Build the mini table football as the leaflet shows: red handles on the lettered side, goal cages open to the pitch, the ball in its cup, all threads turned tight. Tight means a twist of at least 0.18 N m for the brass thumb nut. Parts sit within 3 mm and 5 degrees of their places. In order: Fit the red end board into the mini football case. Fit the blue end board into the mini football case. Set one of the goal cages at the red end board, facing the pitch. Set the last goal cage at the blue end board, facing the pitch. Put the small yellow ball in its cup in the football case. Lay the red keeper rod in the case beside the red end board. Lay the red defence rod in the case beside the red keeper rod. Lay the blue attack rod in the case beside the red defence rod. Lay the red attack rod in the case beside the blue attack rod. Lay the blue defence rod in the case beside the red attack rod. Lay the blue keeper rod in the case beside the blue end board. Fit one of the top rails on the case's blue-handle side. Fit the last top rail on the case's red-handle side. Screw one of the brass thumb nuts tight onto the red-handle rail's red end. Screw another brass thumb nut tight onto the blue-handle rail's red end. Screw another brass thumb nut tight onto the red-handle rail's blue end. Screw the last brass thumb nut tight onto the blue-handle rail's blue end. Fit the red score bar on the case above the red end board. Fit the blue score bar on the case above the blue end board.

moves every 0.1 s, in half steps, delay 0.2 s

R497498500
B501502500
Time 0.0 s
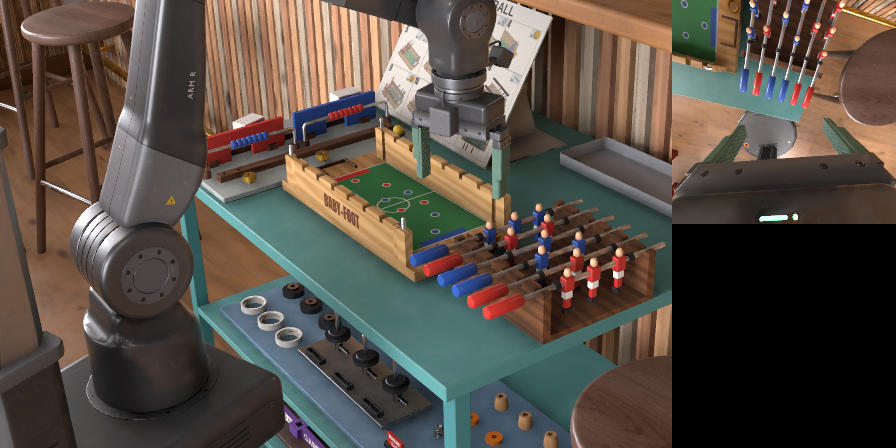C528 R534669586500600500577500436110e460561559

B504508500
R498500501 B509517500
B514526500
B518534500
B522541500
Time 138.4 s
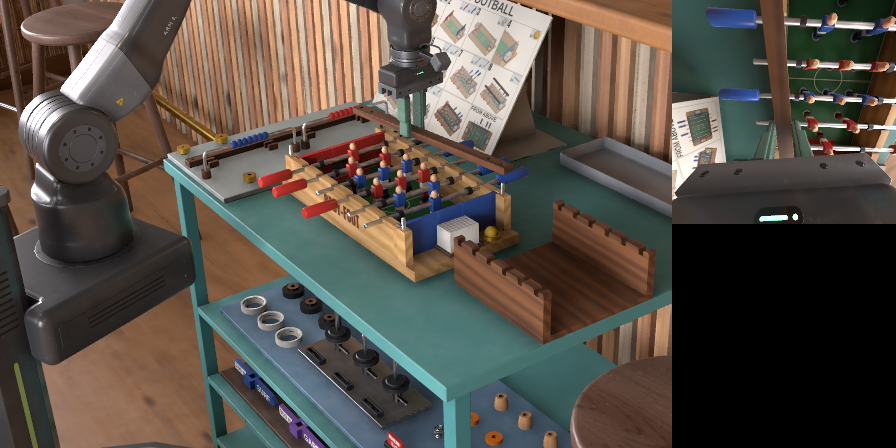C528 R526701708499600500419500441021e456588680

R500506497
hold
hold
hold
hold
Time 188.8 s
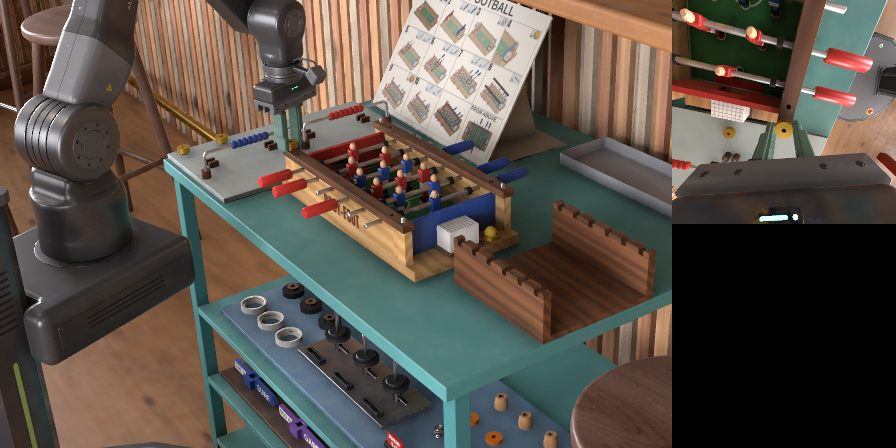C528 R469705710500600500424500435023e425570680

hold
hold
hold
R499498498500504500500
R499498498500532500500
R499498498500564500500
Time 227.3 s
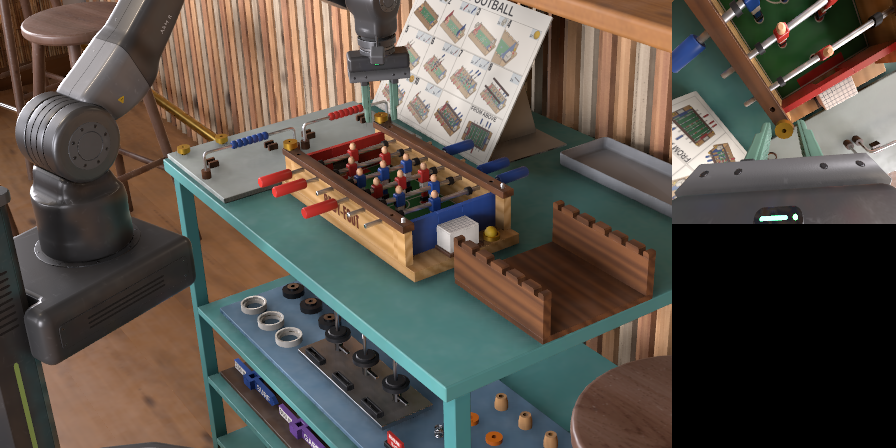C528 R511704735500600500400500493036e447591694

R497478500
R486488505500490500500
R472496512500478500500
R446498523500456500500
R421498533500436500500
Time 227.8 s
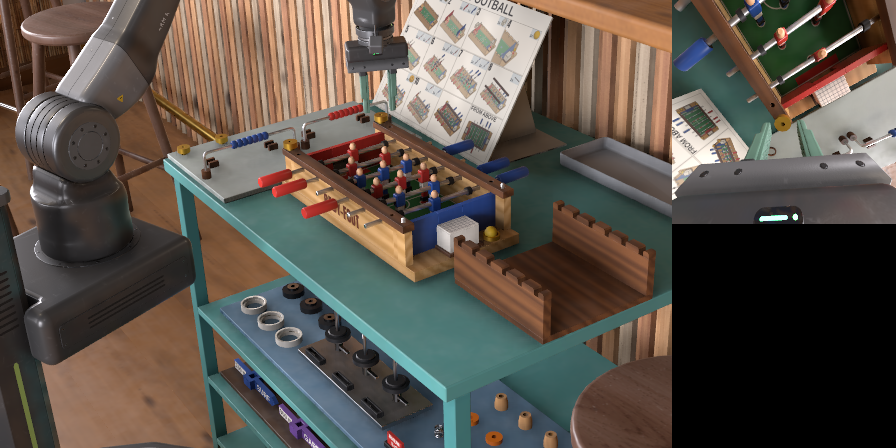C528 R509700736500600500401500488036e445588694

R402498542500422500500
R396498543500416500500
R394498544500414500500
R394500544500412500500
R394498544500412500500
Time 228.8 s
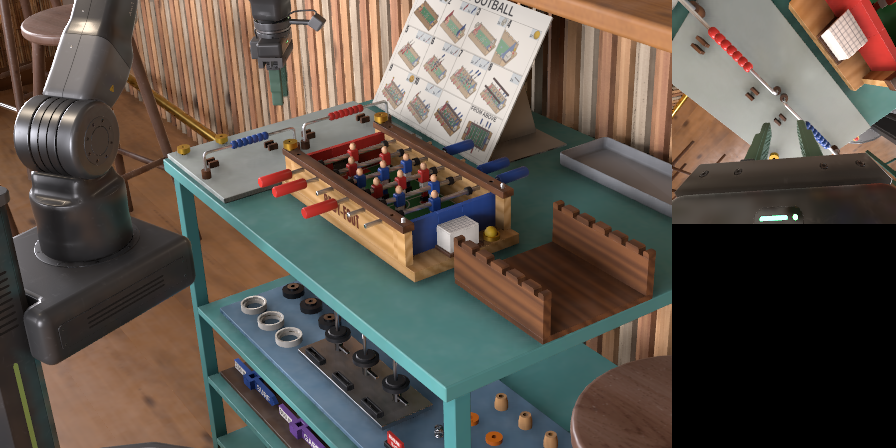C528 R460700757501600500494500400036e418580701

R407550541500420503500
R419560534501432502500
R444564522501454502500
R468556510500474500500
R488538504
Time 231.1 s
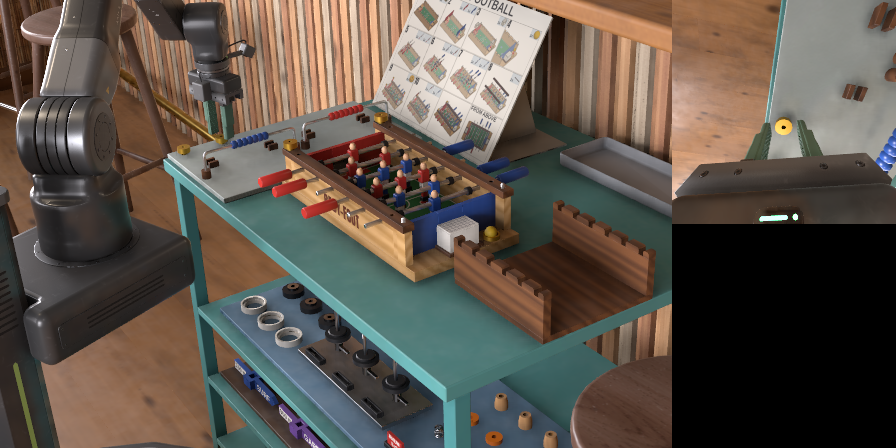C528 R430724770500600500573499431036e405593718

R500504497
R500500497500500500464
hold
hold
R500500497
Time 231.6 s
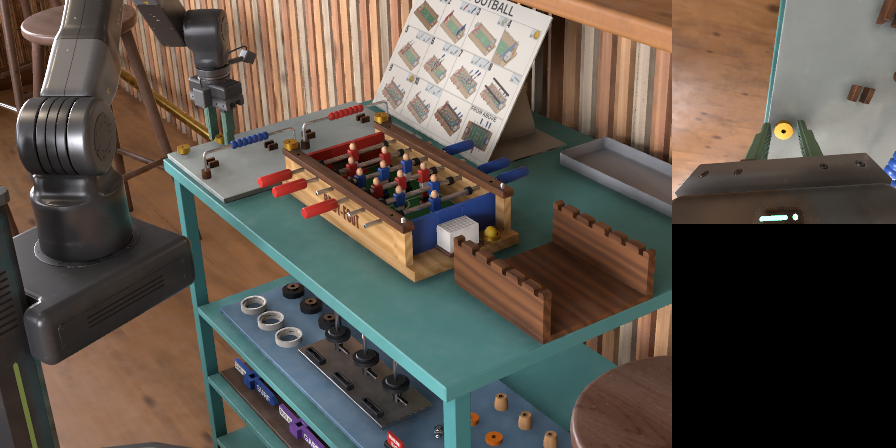C528 R430725770500600500573500431036e405593719

hold
hold
R500496497
R502488496
R504474492500498500500
R513450476500490500500
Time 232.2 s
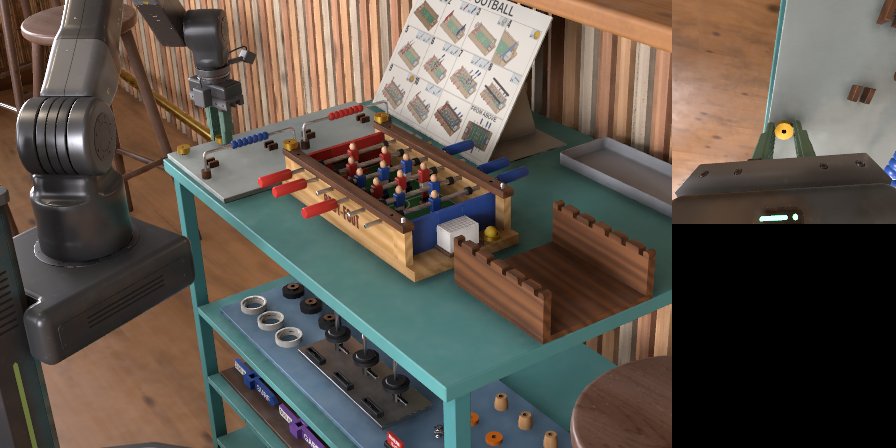C528 R430725770500600500573500431025e405593718

R525428456500480500500
R542414431500470500500
R553414412500462500500
R561426402500456500500
R561444399500454500500
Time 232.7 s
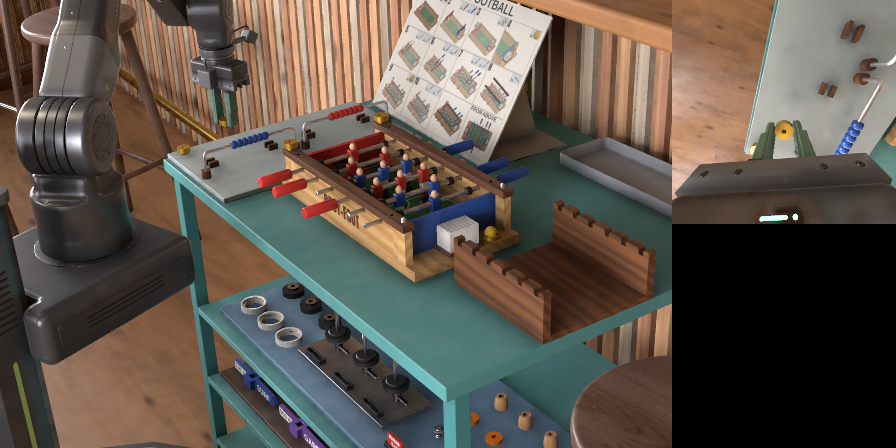C528 R437709759500600501584500445025e408579702

R563468398499454498500
R563488398499454498500
R563498398497454500500
R563498398497454500500
R563500398499452498500
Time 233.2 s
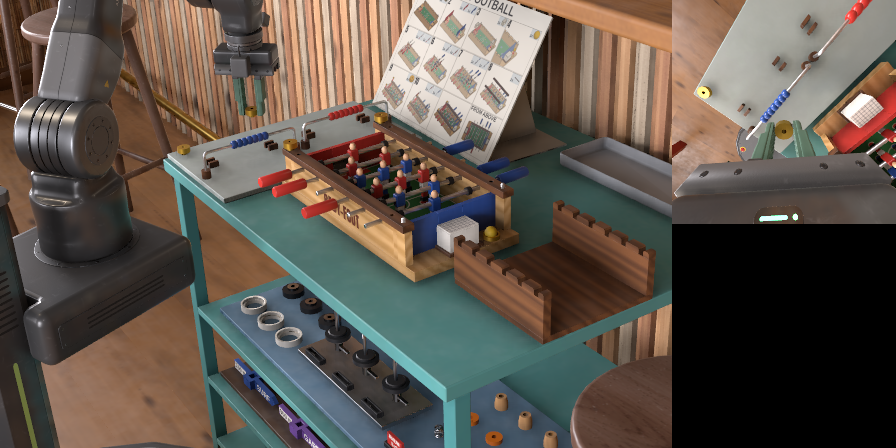C528 R452699735500600501598500481025e414570687

R560500397500452500500
R561500399500454500500
R563498398499454498500
R563500398499454498500
R563500398499454498500
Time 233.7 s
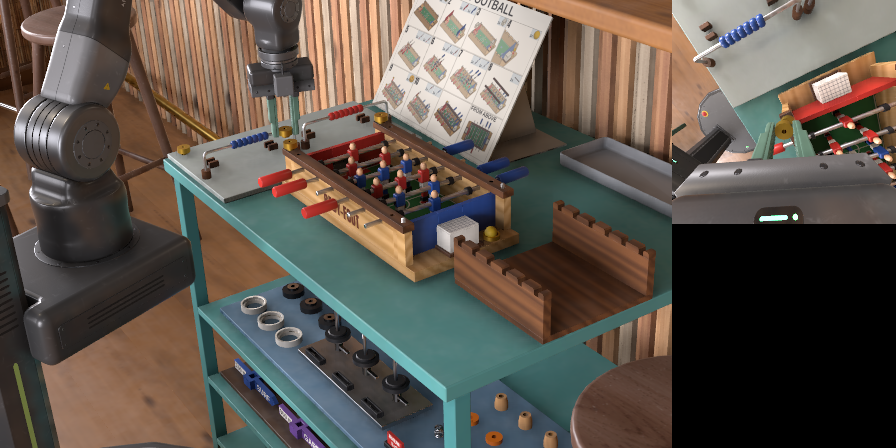C528 R469699708499600501597501524025e422567675

R564500399499454498500
R561500399499454498500
R561500399499454498500
R564500399499452498500
R564500399499452498500
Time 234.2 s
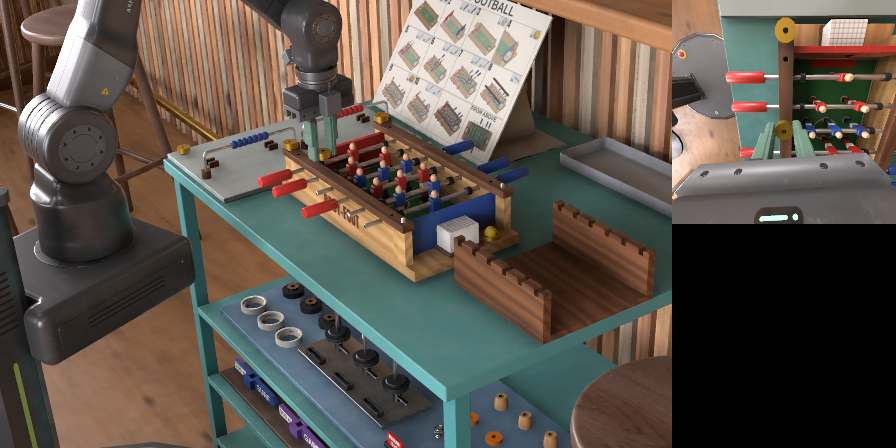C528 R486699681500600501578500562025e432567664

R564498399499454498500
R563498398499454498500
R561500399499454498500
R560500404499456498500
R554500413497460500500
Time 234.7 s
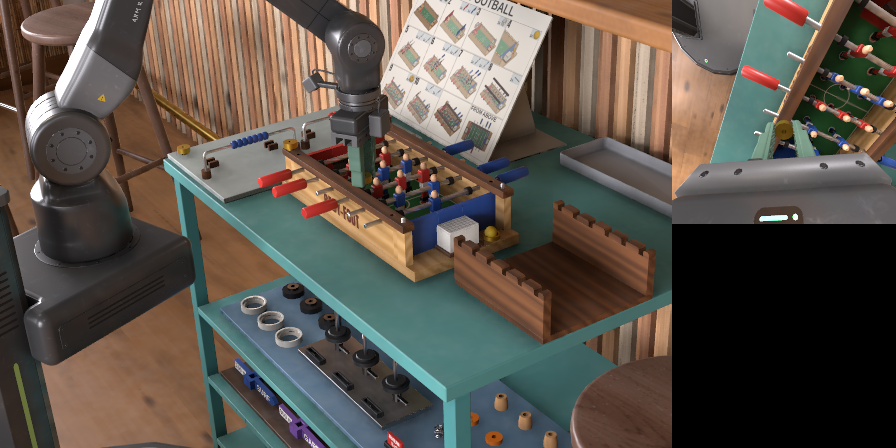C528 R503699654500600501545499589025e443570653

R540498435497468500500
R525498458499480498500
R511502480499490498500
R501506494
R498510501500500500500
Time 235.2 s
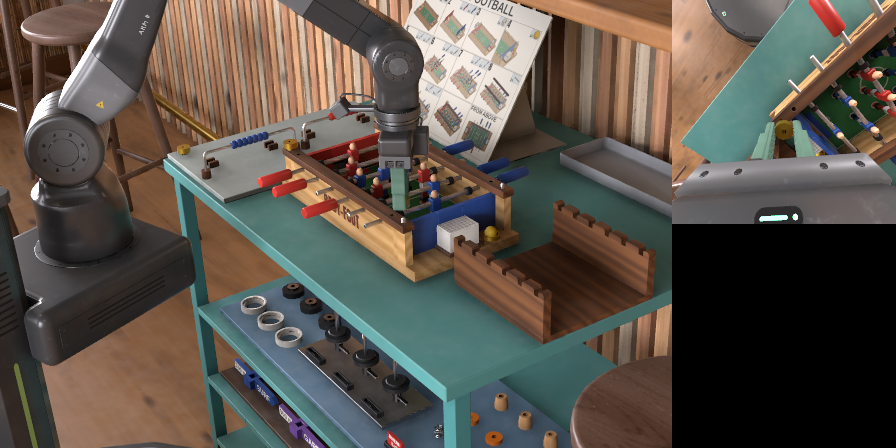C528 R516699634500600500514500599025e451574644

R498512501
R498508501
R498502501
hold
hold
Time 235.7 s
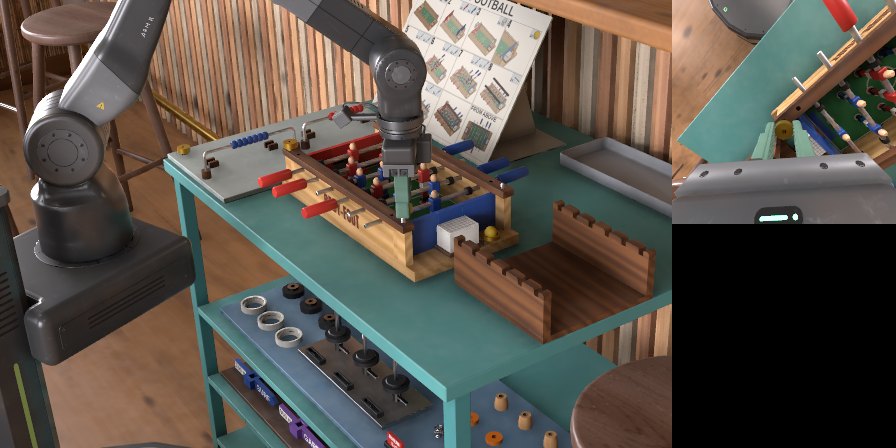C528 R516701633500600500513500599025e453575643

R497498500
hold
R496498501
R494498502
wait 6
R498500501
R497504500
R499504498
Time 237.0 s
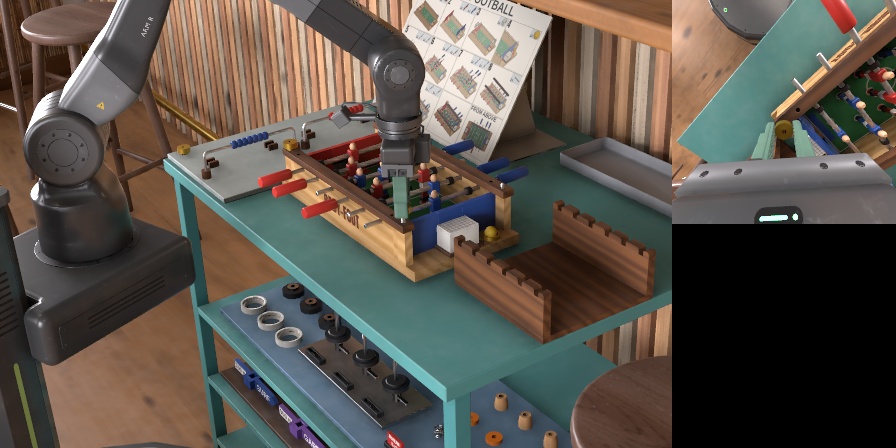C528 R516701633500600500513500599025e453575644

R499504498
R498504501
R498506501
R497504500
R497504500502498499500
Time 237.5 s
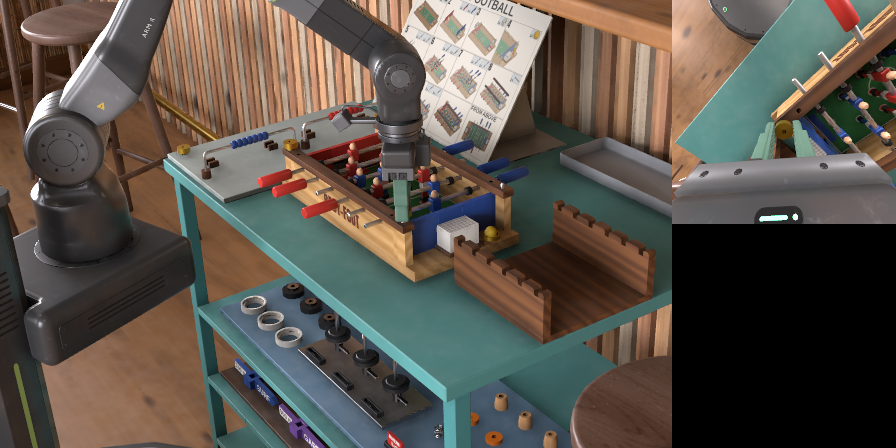C528 R516703633500600500513500599025e454576644

R497498500500500500500
hold
R498498501500500500500
hold
hold
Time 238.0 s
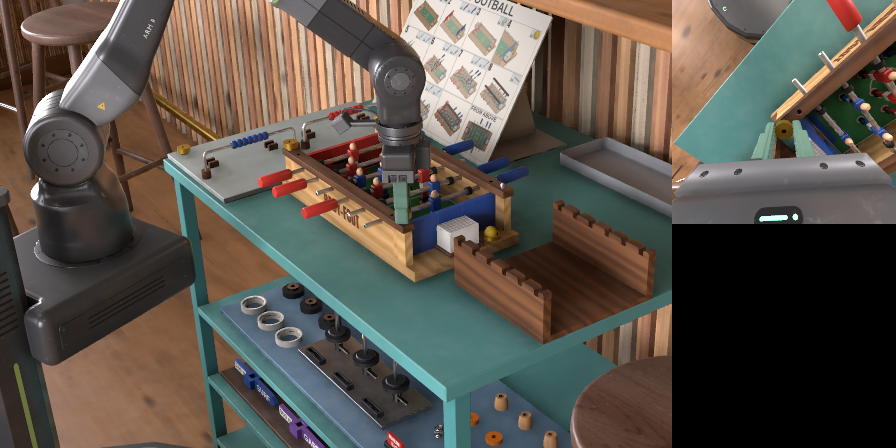C528 R516704633500600500513500599024e455576644

hold
R498498501502550499500
R498498501502600499500
R498498501500618500500
R498498501500620500500
R498498501500620500500
R498498501500620500500
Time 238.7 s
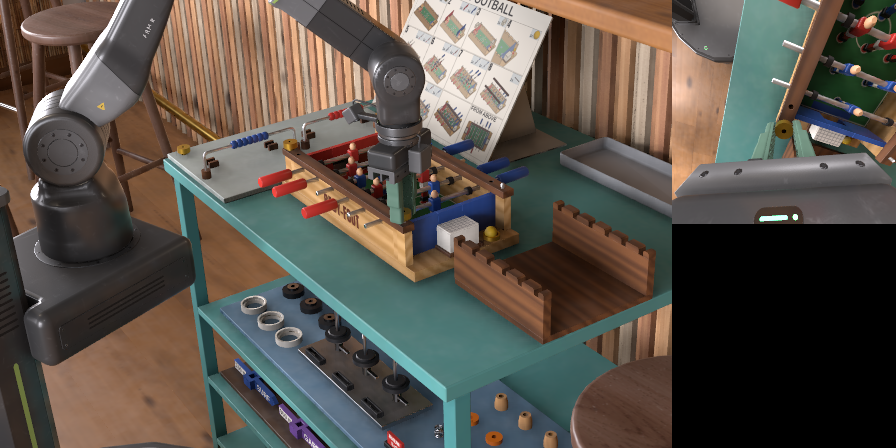C528 R516704633500600500573500568024e455576644

R498498501500620500500
R498498501500622500500
R498498501501622502500
R498498501503620500500
R498498501502620499500
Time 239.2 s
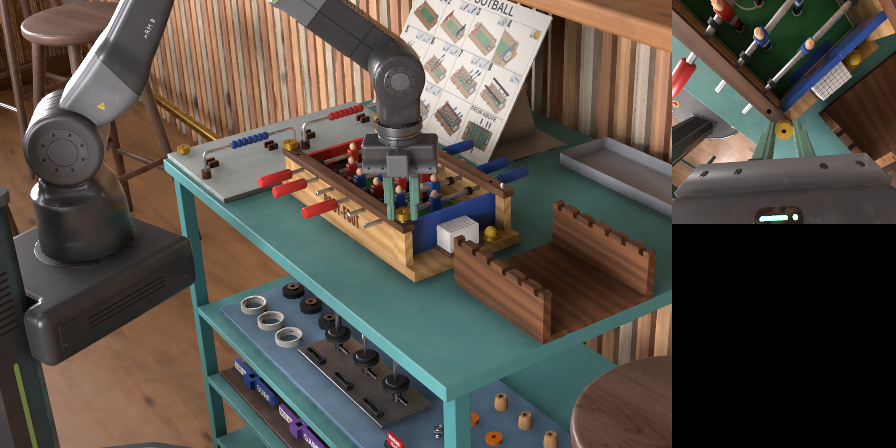C528 R516704633500600500597500475024e455576644

R498498501500620500500
R497498500500620500500
R497498500500622500500
R497498500501622502500
R498498501501620502500
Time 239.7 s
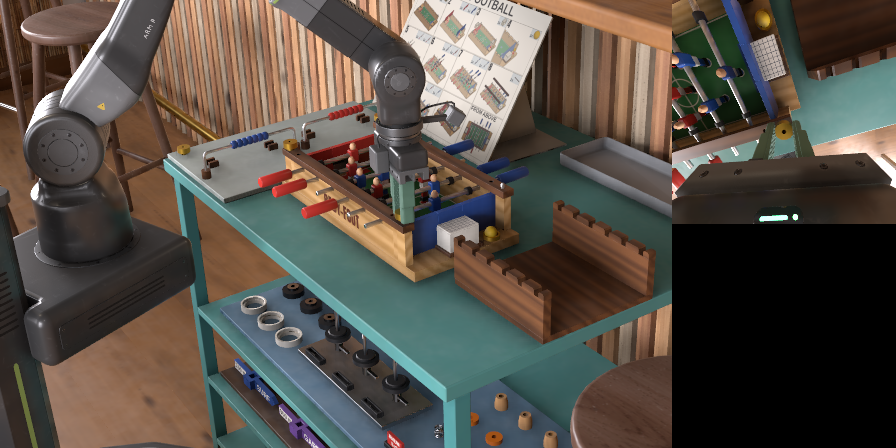C528 R516704633501600500520500402023e455576644

R498498501501620502500
R498498501500622500500
R498498501500622500500
R498498501501620502500
R498498501500620500500
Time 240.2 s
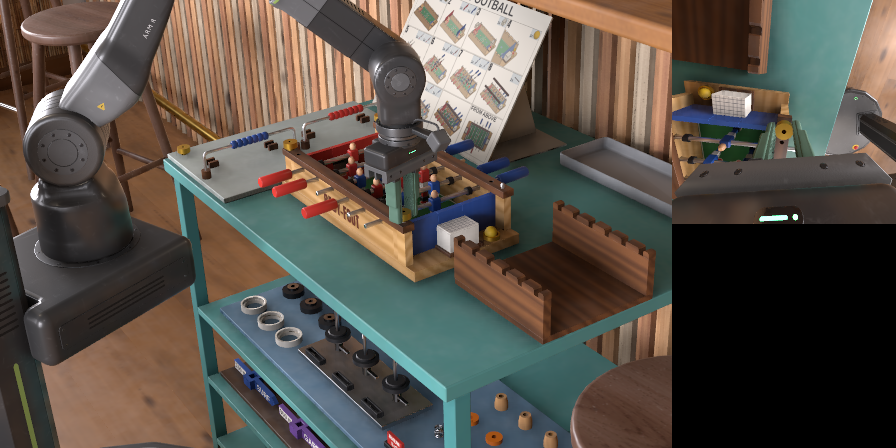C528 R516704633500600500420500440023e455576644

R498498501500622500500
R498498501500622500500
R498498501500620500500
R498498501500620500500
R498498501500612500510
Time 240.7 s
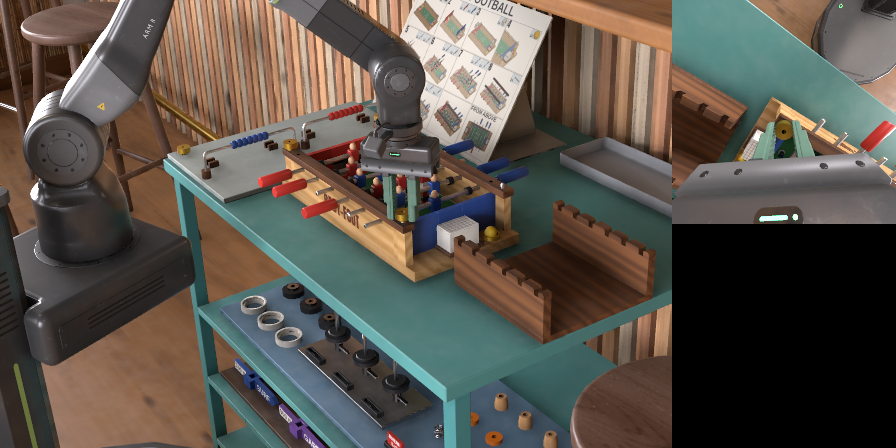C528 R516704633500600500411500546023e455576644

R498498501502572499500
hold
R500498500500504500500
hold
hold
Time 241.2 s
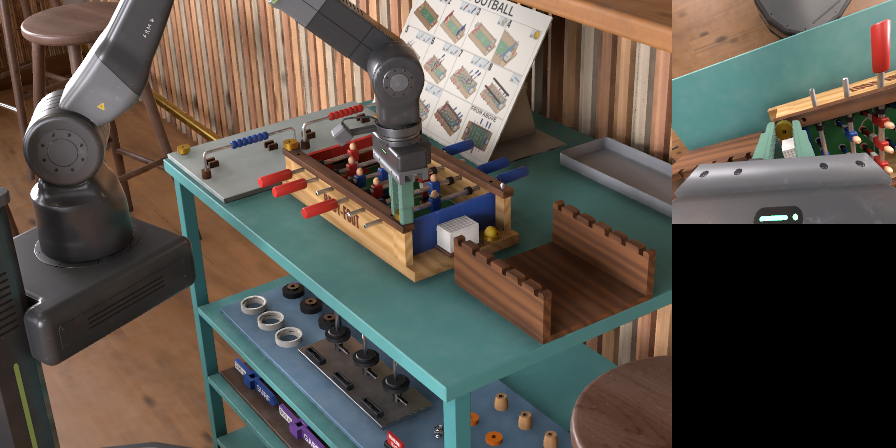C528 R516704633500600500468500595029e455576643

R496500501500492500500
R498498501500450500500
R498498501500406500500
R498498501500384500500
R498500501500380500500
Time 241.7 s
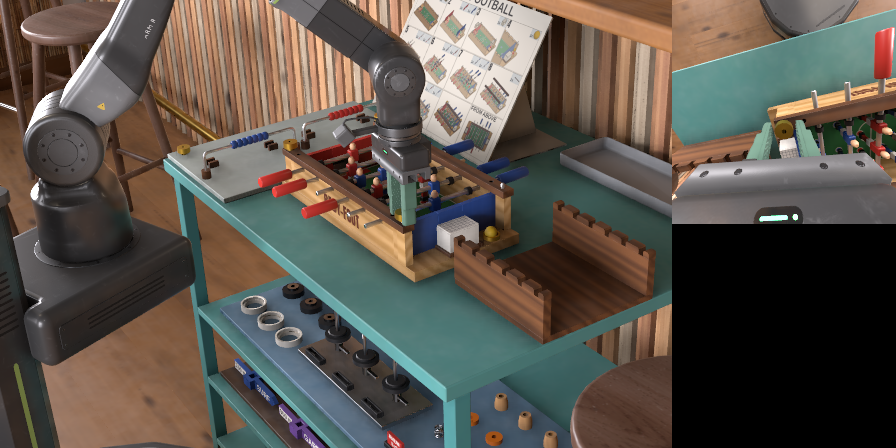C528 R516704633500600500454500589033e455576644

R498498501502380499500
R497498500502380499500
R497498500499380498500
R497498500499380498500
R497498500500380500500
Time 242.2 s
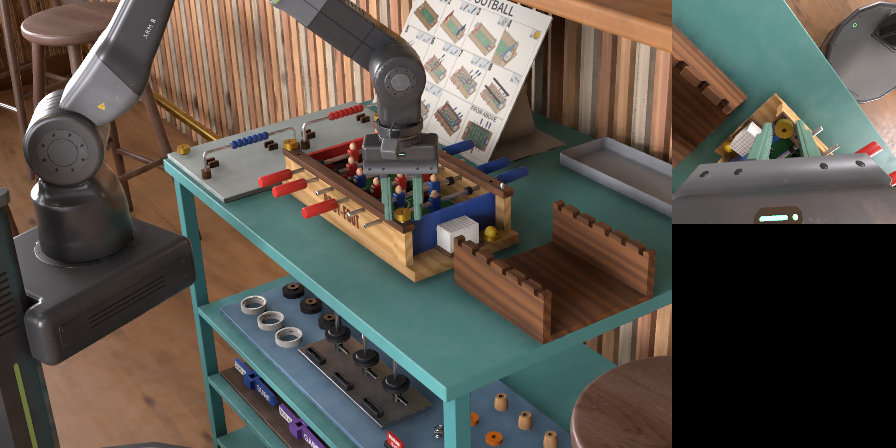C528 R516704633500600501401500489033e455576644

R497498500500380500500
R498500501500380500500
R498500501500380500500
R499498498500380500500
R499498498499380498500
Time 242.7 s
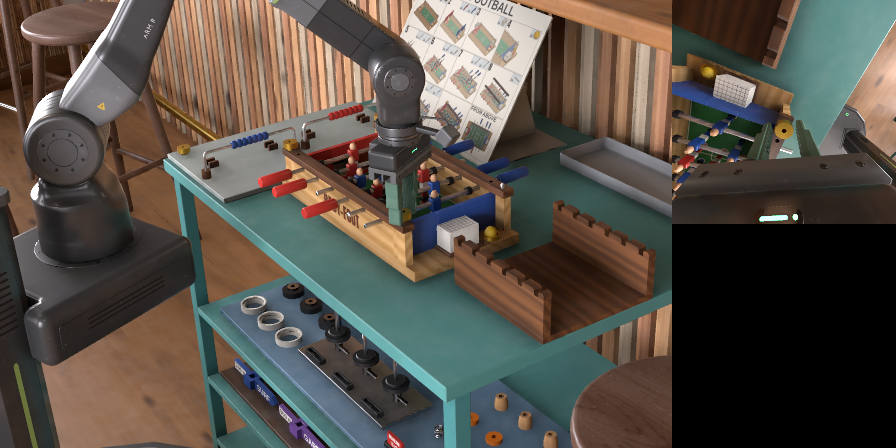C528 R516704633500600501456501410033e455576644

R498498501499380498500
R497498502500378500500
R497498500500378500500
R499498498500380500500
R498498501500380500500
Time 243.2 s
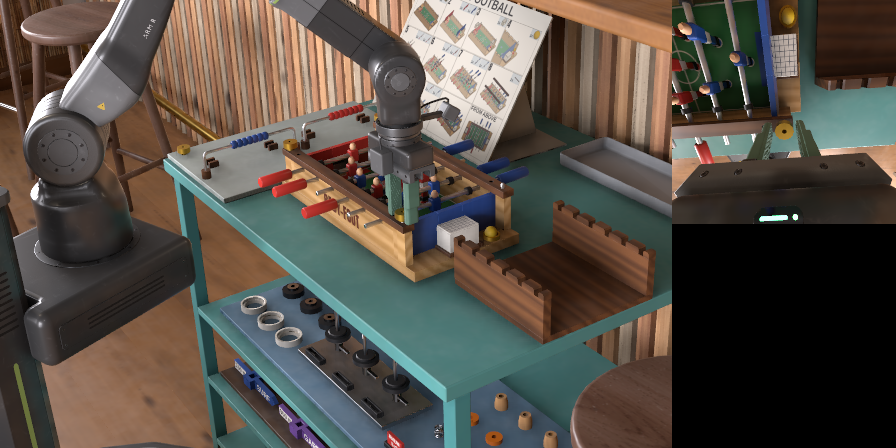C528 R516704633500600500562500422033e455576644

R498498501499380498500
R497500500500380497500
R497498500502380499500
R497498500500380500500
R498498501499380498500
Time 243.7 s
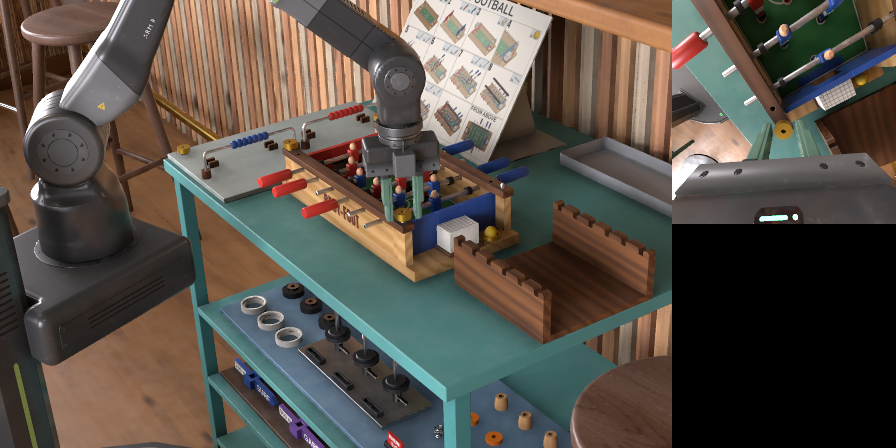C528 R516704633500600500598500522033e455576644

R498500501499380498500
R497498500500388500467
R497498500500430500500
R497498500500474500500
hold
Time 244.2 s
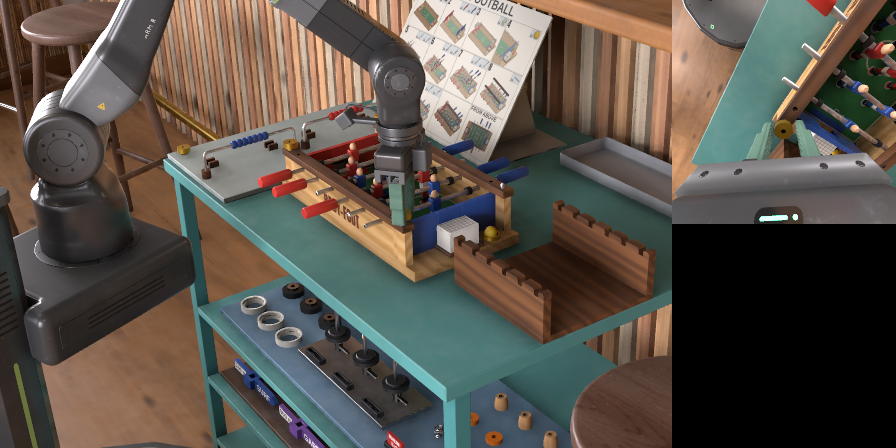C528 R516704633500600500526500597033e455576644

hold
hold
hold
hold
R500500500500550500500
R498500501500600500500
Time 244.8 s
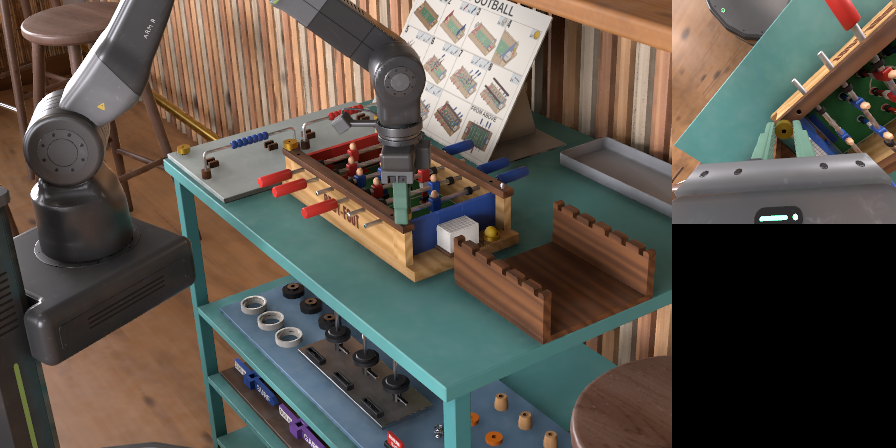C528 R516704633500600500514500599025e455576644

R500500500500618500500
R500500500500620500500
R498500501500620500500
R498500501500620500500
R498500501500620500500
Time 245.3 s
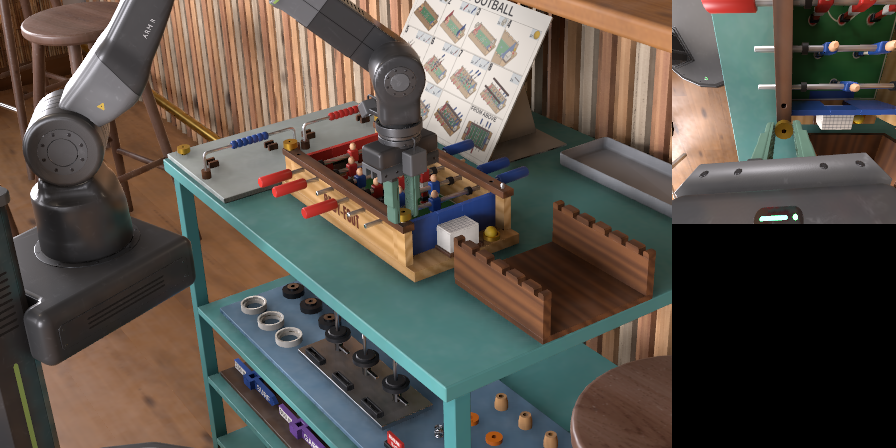C528 R516704633500600501592500539025e455576644

R498500501500620500500
R498500501500620500500
R498500501500622500500
R498500501501622502500
R498500501501620502500
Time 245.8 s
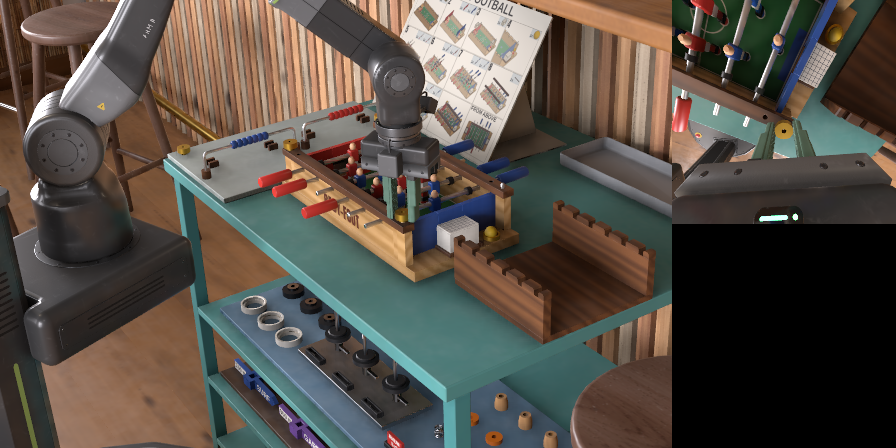C528 R516704633500600500582500443025e455576644

R498500501500620500500
R498500501500620500500
R498500501502620499500
R498500501502620499500
R498500501501620502500
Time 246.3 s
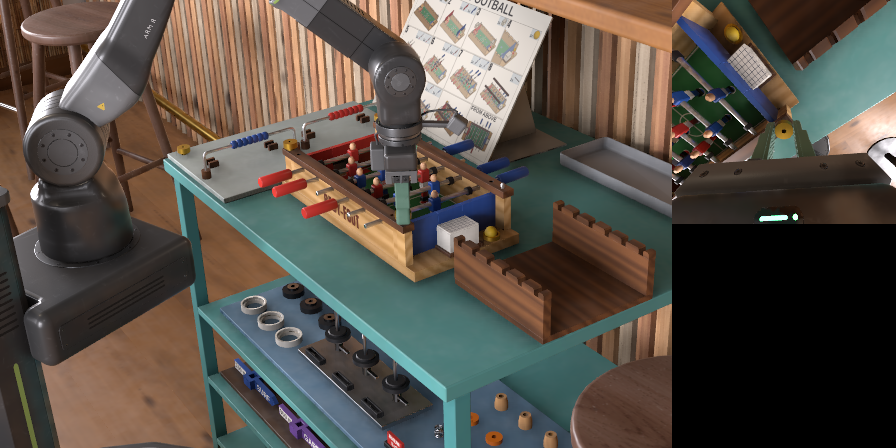C528 R516704633500600500485500401025e455576644

R498500501501622502500
R498500501502622499500
R498500501500620500500
R498500501500620500500
R498500501500620500500
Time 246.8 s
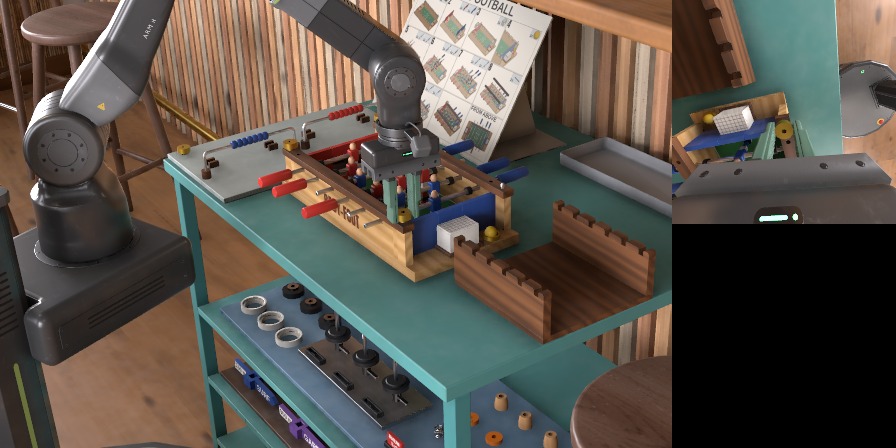C528 R516704633500600500404500470025e455576644

R498500501500620500500
R498500501500620500500
R498500501500620500500
R498500501500612500510
R498498501500572500508
